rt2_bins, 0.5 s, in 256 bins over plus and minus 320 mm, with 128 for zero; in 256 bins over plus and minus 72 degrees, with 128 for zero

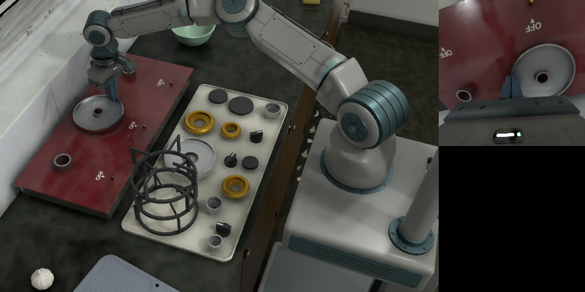R 736 -87 87, 0 -1 -100, 16 99 -1, 1. Camera 100 828 1067, 22 -64 -74, -94 -34 1

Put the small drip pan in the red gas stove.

0 128 128 125 128 128 128 255
